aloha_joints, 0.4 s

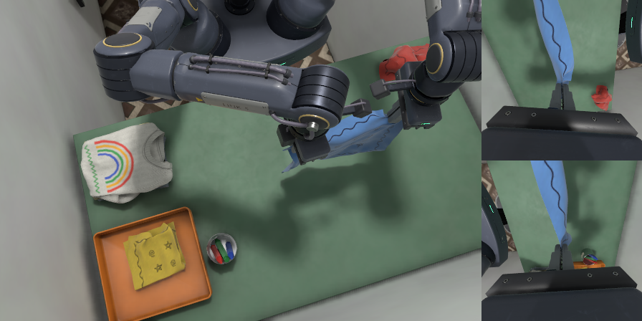R joints 3 50 67 71 -56 103 -34, 487 -34 312, 0 0 -100, 100 1 0, 2. L joints -25 24 -15 79 -14 83 -90, 484 177 312, 0 0 -100, -97 25 1, 2. Torso joints 495. Base. Camera 653 -196 984, -24 7 -97, 29 96 0
[-0.444, 0.414, -0.254, 1.378, -0.245, 1.443, -1.575, 0.02, 0.054, 0.870, 1.175, 1.238, -0.975, 1.797, -0.586, 0.02, 0.495, 0.000, 0.000, 0.000]

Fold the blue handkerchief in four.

[-0.423, 0.434, -0.248, 1.427, -0.246, 1.373, -1.593, 0.03, 0.078, 0.880, 1.165, 1.272, -0.982, 1.761, -0.584, 0.03, 0.495, 0.000, 0.000, 0.000]
